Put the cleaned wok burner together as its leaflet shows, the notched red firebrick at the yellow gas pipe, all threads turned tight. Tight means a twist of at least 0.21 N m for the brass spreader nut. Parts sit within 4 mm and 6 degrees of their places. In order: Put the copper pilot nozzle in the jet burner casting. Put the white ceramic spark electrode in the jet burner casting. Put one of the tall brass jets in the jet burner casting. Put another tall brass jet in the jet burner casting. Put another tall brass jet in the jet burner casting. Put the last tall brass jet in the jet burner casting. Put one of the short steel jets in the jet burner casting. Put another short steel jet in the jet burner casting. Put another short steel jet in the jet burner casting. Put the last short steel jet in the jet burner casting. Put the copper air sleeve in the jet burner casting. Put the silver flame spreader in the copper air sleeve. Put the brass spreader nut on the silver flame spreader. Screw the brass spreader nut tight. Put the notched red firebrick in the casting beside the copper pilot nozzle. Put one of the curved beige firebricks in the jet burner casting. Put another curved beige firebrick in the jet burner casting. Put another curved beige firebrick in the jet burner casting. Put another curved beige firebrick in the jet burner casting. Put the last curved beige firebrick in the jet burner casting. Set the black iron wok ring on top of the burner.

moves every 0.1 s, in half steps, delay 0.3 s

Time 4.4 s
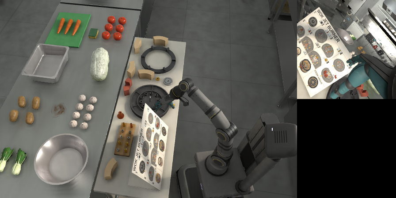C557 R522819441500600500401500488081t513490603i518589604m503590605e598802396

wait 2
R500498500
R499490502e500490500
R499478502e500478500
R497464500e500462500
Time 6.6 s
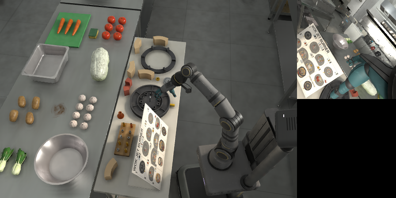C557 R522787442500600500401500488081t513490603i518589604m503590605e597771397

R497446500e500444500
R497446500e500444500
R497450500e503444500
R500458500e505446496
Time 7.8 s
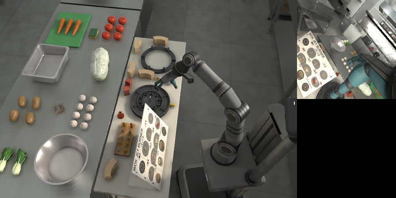C557 R522770442500600500401500488081t513490603i518589604m503590605e598753396

B527474473
B535466465
B540459459
B544455456
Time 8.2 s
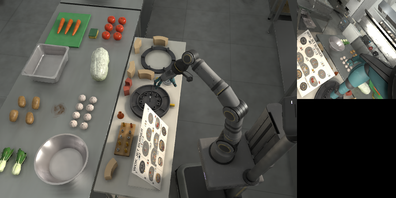C557 R519769449500600500400500491081t513490603i518589604m503590605e591753403

B545455455
B543457456
B539460460
B533466466
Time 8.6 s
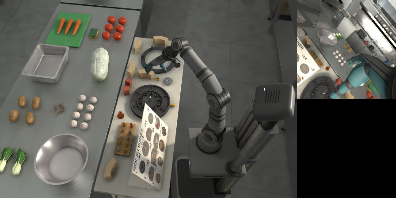C557 R509770472500600500400500501081t513490603i518589604m503590605e578753417

B526475474
B516485484
B507494493
hold
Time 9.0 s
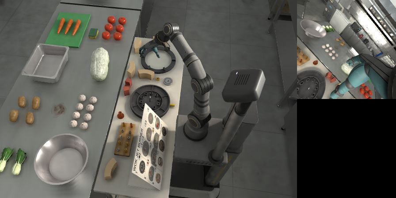C557 R500770501500600500401500513081t513490603i518589604m503590605e563753437

hold
hold
hold
R491514489500486500500t500503501i500497501m500497500
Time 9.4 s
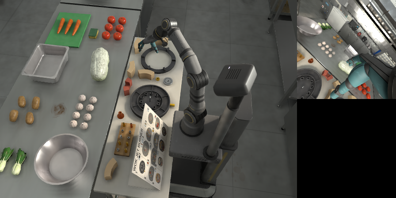C557 R499770507500600500401500516081t513490603i518589604m503590605e559753442

R481532474500470500500t500509501i500491501m500491500
R467562450500442500500t500512501i500489501m500488500
R455588432500420500500t500512500i500488500m500488500
R446608417500402500500t500511500i500490500m500488500
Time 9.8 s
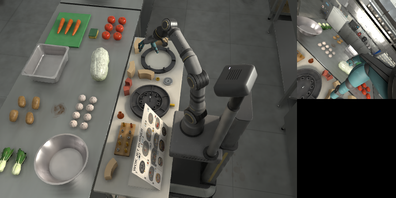C557 R499771506500600500401500513081t513491604i518587605m503588605e559753442

R442620410500394500500t500511500i500489500m500488500
R441626404498388499500t500513500i500489500m500488500
R440630401498388499500t500511500i500490500m500490500
R442634402498388499500t501510499i500494499m500497499
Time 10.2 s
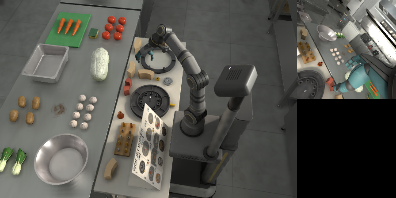C557 R493782497500600500403500478057t513504605i518574606m503574605e558753442

R445636402499388502500t500499500i500498500m500498500
R448642404499390502500t500499500i500498500
R452644405499392502500t501514497i500489498m500494499
R457650408499396502500t500502500i500499500m500498500
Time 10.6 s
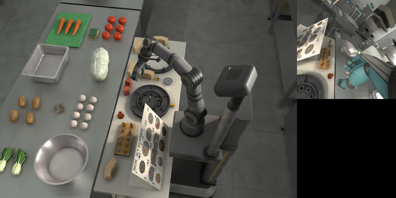C557 R482805480501600500439501421031t513519604i518561605m503563605e548755447

R462652412500402500500t500509498i500495499m500496499
R470656418500408500500t499494501i500505501m500501501
R477658422500412500500
R480656427500418500500
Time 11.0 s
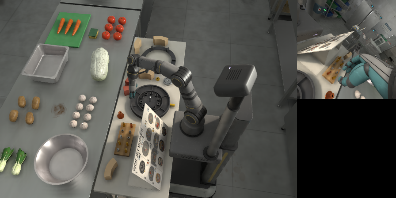C557 R476825467500600500487500401020t514525603i518555604m503559605e539760451

R484648432499426502500m500501500
R487624449499446502500
R494596467499466502500
R497562483500482500500
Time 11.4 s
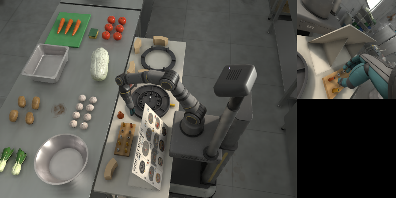C557 R471854453501600500541500409028t512519604i518560605m503560605e521772453

R500536493
R500516497
hold
hold
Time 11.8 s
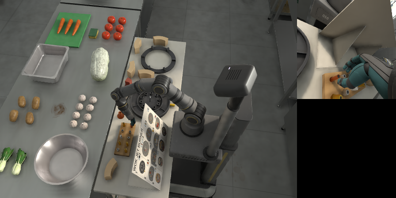C557 R470868448500600500558500418029t512519604i518560605m503560605e515778453

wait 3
R500498503
hold
hold
R499516502t500505500i500495500m500495500
R499532502
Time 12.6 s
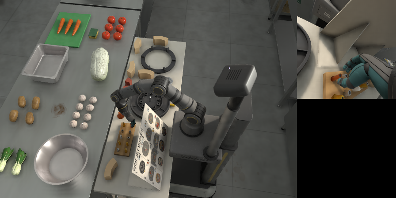C557 R470870447500600500559500419029t512519604i518560605m503560605e515779453

R499540502t500505500i500495500m500495500
R499534502t500504500i500494500m500495500
Rt500504500i500495500m500495500
R499510502t500504500i500494500m500495500
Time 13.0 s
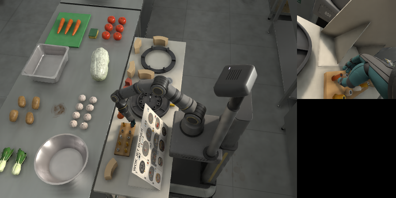C557 R470872447500600500559500419022t512522604i518556605m503557605e514781454

Rt500504500i500494500m500495500
Rt500504500i500494500m500495500
Ri500499500m500494500
Rt500499500m500494500
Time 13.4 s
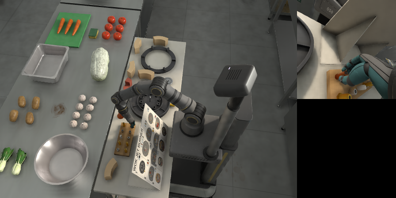C557 R469876448501600500559500419012t513527604i518550606m503551605e512783454

Rt500504499i500495498m500499499
Rt501508498i499492498
R502496501t500507498i499494498
R502490501
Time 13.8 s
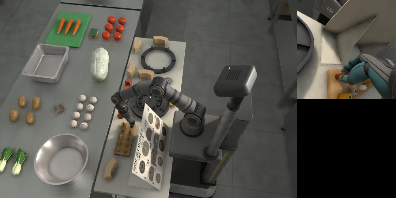C557 R469877448500600500559500419007t513527605i518548606m503545606e512783454

R500478500m500499499
R499462502500502500500
R496438517500512500500
R492420539500528500500
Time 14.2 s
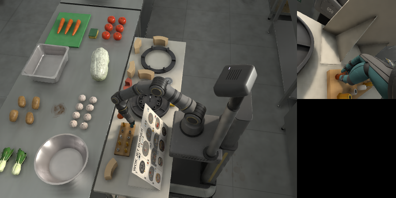C557 R469876448500600500559500419006t512528605i517547606m503547605e513783454

R491430575500554500500
R499456605500578500500t502506499
R533482619500594500500
R573494618500600500500t502507498e572452534
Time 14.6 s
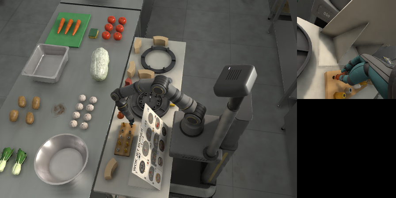C557 R469868450500600500554500416006t512528604i517547606m503547605e515779454

R612498609500596500500
R635500596500590500500m500498500
R647502587500584500500t501507498i500493498
R650502579500580500500
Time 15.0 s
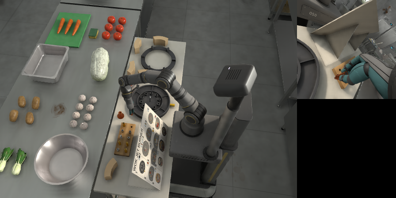C557 R472863466500600500512500401006t512528605i517547606m503547605e524774461

R646502571500574500500
R634504563500568500500
R603514548500552500500
R567524533498534499500
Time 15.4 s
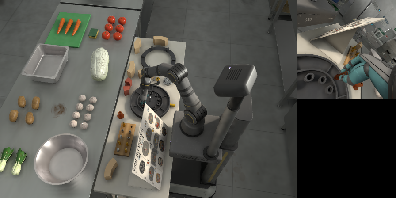C557 R497863483500600500459500409005t512529604i518546606m503546606e542763462

R534528517
R516522509
R505512503501502498500
hold
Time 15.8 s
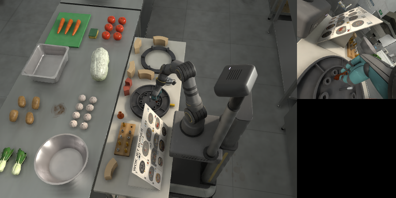C557 R512865490499600500436499423005t512529604i518546606m503546606e547761463

hold
hold
hold
hold
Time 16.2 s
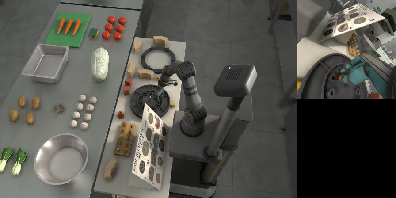C557 R515868491500600500434500425005t512529604i518546606m503546606e547762464

R498500499
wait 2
R496502495
R496504492
hold
R498506496
R498508499
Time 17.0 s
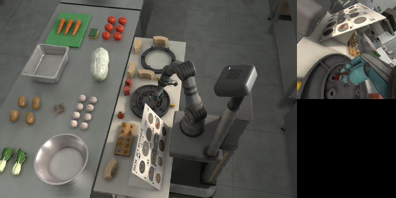C557 R514868491500600500434500425005t512529604i518546606m503546606e547762464

R500514500
R500518500
R502520501
R502520501
